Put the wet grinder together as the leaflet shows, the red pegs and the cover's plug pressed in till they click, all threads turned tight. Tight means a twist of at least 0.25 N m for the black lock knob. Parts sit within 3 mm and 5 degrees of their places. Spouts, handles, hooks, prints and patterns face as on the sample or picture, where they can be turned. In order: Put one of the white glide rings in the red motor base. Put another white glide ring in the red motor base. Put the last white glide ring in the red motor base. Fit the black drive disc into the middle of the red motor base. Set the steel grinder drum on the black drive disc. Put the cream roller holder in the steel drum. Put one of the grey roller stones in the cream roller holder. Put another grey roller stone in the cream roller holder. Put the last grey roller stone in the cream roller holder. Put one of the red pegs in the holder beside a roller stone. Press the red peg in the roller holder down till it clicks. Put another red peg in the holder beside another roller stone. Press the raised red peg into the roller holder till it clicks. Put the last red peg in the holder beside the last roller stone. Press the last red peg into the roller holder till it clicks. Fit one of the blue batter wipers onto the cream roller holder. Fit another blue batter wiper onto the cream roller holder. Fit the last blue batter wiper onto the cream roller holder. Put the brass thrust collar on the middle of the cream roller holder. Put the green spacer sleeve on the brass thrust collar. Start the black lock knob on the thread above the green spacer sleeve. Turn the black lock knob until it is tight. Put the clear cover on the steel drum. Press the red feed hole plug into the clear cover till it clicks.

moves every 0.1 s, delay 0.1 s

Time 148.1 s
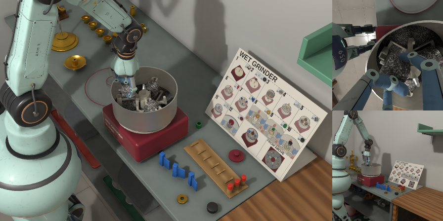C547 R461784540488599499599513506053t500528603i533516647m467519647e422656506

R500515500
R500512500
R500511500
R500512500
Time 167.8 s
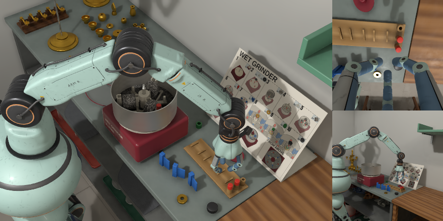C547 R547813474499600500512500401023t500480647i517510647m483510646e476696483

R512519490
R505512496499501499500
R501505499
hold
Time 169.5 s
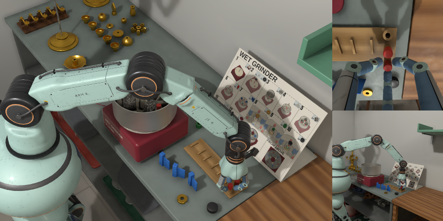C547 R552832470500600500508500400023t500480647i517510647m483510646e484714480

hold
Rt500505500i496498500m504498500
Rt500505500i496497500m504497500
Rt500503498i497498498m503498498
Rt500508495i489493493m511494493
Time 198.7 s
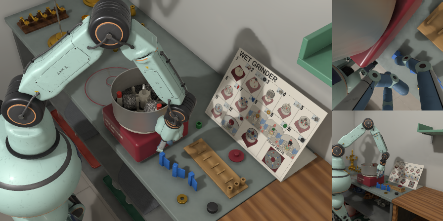C547 R494811502476594525565534432036t500529602i521512647m479513647e462678490

R500501500
R498506502
R497512503
R497513503
R497512503t500500501
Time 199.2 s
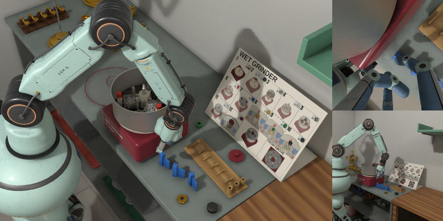C547 R494814503476594525565534432035t500528600i521512647m479513647e464679490

R498507502
hold
Rt500501502
hold
R500501500t500500499
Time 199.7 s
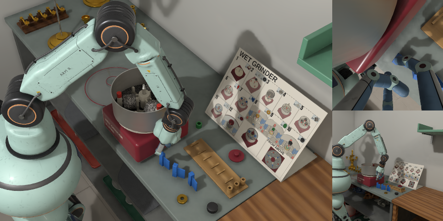C547 R493817504476594525565535432036t500528602i521512647m479513647e465681491

R501506499t500500499
R502513499t500500501
R502516499t500500501
R501517499
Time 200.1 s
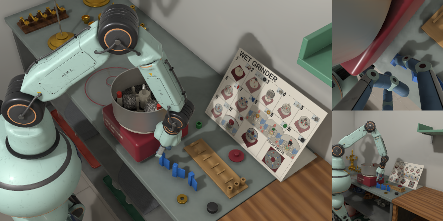C547 R493821503476594525565534432036t500529602i521512647m479513647e467683491

R501515499
R500513500
R500511500
R500509500
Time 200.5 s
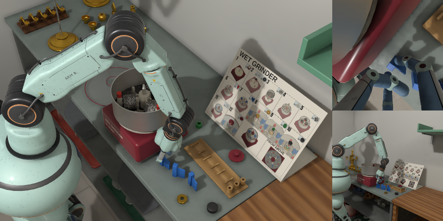C547 R494827503476594525565535432036t500528602i521512647m479513647e471688491

R500505500
R500502500
hold
hold
Ri493496500m506496500
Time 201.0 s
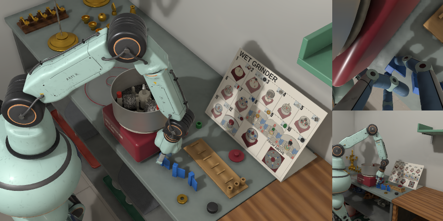C547 R494829503476594525565534432036t500529602i521512647m479513647e472690491

Ri494496501m506496501
Ri493496500m506496500
Ri495497499m506497499
Ri496498499
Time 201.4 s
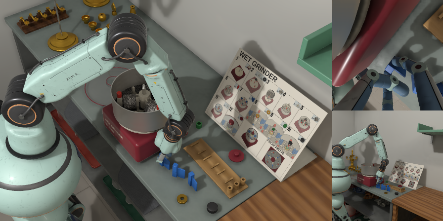C547 R494829503476594525565534432027t500528602i516509648m484509648e472690491

Ri494497498m506497498
Ri492496497m508496498
Ri489496496m509496497
Ri488497496m510497497
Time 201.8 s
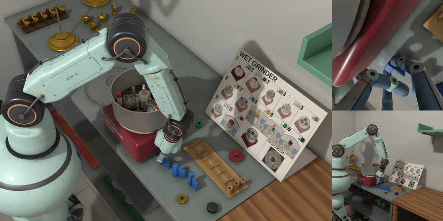C547 R494829503476594525565534432024t500528602i514506647m486507647e472690491

Ri487499495m512498495
Ri486501494m514500494
hold
R500498500
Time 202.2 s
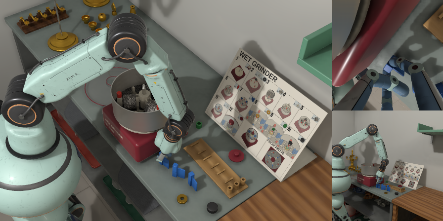C547 R494829503476594525565534432022t500529602i513506647m486506648e472690491

R500490500500499500500
R500480500500498500500
R500468500499494499500
R500457500499490499500
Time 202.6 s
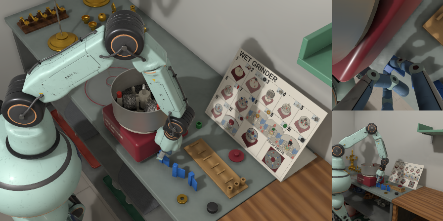C547 R494825503476594525566534433023t500528602i513507647m486507648e470687491

R500451501500489500500
R499448501500488500500
R500447500499487500500
R500447500499487500500
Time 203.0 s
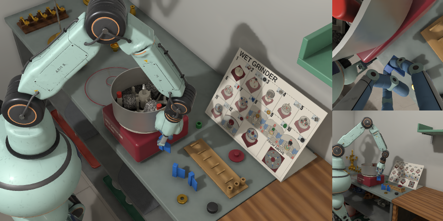C547 R494804503474595520576533444023t500529602i513507647m486507648e458674492

R500448500499487500500
R500448501500488500500
R500448504500487500500
R500451509499486500500
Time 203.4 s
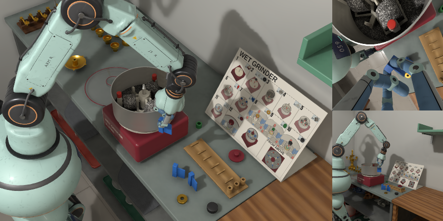C547 R494780503472595514586531459023t500528602i513507647m486507648e445664493

R501465525499486501500
R502481541500485501500
R503494551500486501500
R502501553500487502500
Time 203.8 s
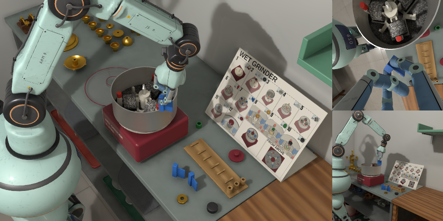C547 R494765513470595506593531479023t500529602i513507647m486507648e438661497

R502506553501487502500
R502509550501487501500
R501518540501488501500
R501527528501488501500
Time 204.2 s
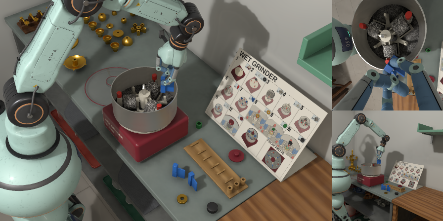C547 R495766536467594500594533498023t500528602i513507647m486507648e444666508

R501526514501491501500
R501518504501495501500
R500509500
hold
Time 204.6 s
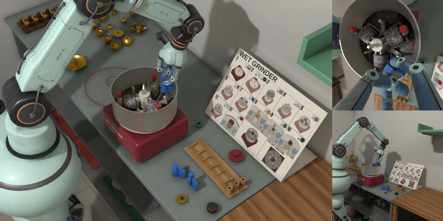C547 R495777544466594496593535511023t500529602i513507647m486507648e449672514

hold
hold
R502508500499499498500
R504516501
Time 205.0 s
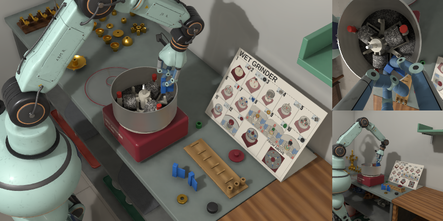C547 R495777544466594496593535511023t500528602i513507647m486507648e450672514

R503517501499500498500
R502513500499500499500
R501512500500500502500
R501512500500500504500
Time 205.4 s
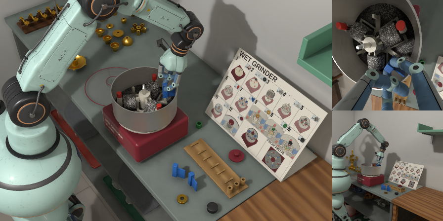C547 R496784544468595494594533512023t500528602i513507647m486507648e452675516

R502514500499500503500i499500499m503500499
R501516500499500502500i498500499m505500498
R499516500m507501497
R499514500i497501499m509502496
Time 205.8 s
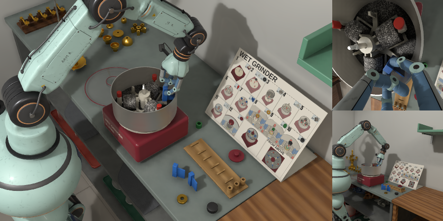C547 R497789544464593493592537511023t500529602i514506647m486506647e456679517

R500511500m510504496
R501508501m510506497
R501504501500500500500
R501501501500500499500
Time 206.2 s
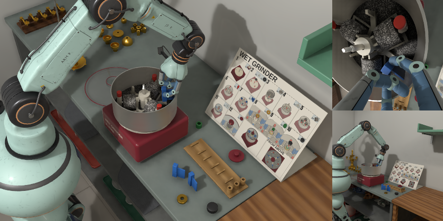C547 R496791544465594494593535511022t500528602i516503647m488504645e456679517

R501498501500500499500t500499498
R501496501500499498500m508504498
Rt500500499i493501498m507502497
R500499500500500500500i494500498m507500497
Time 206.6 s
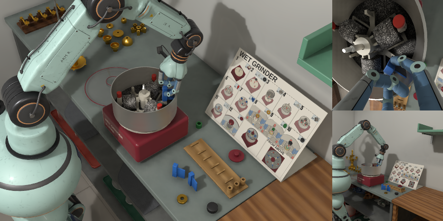C547 R496791544468595494594532512023t500528601i517506648m490508646e454677517

Rt500500501
Rt500500501i495500498
hold
R500503501501501500500
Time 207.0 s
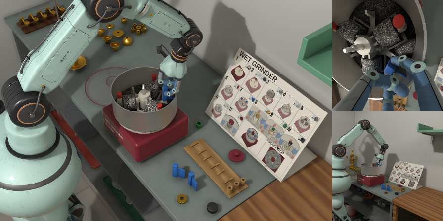C547 R496790544468595494594532512024t500528601i518506648m490508645e454677517

R499508501502502500500
R499511501503502501500
R500514502504502501500t500500501i495502499
R500514501503502501500
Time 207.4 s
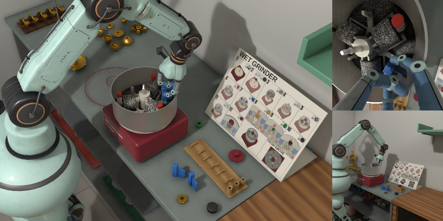C547 R496792544468595497594532511022t500528602i518504647m490506645e455677516

R500513501t500500499m504502499
R501509501500501502500t500498500
R502503500500501501500t500497500i497502499
R501499499500501500500t500496501
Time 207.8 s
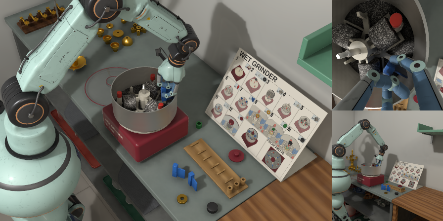C547 R495793544471596501595529510022t500528599i518503647m491504644e454676516

R501495499500502499500t500500499
R501494499
R500497500i496500499m504501499
R500499501500500500500t500501500
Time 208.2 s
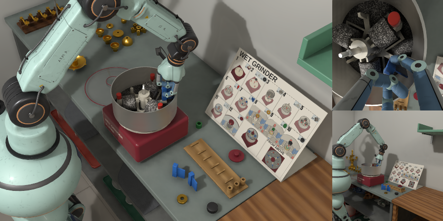C547 R496792544473596502596527508022t500526598i519504647m491506645e452674514

Rt500501501i496500499m504500498
Rt500501502
hold
R501501499500501500500
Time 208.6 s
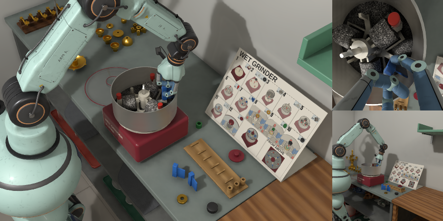C547 R496791544473596502596527508023t500527599i519505647m490506645e452674514

R501502498500503500500
R500503498500503500500
R500503498500503500500
R500503498500503500500
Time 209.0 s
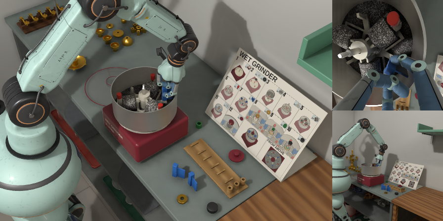C547 R496792544473596503596527505023t500528600i519504647m491506644e452674514

R500503498500503500500
R500505498
R501507499499501500500i496501499
R501506499t500500501i496502499
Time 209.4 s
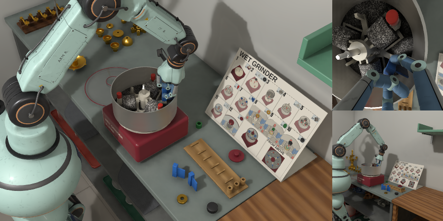C547 R496793543473596504596527501022t500528600i520503647m492505644e453674514

Rt500500502m502502500
Rt500500501
Rt500498499i495503499
hold
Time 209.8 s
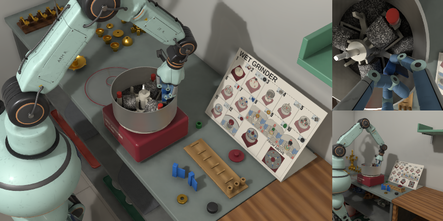C547 R496794543474597504597526501023t500528600i520502647m492505644e452674514

R501501500500500500500t500498498
R500497500499500499500t500498499
R499497500498500496500t500499498i496502499
R499498500499500493500t500501501m503500499
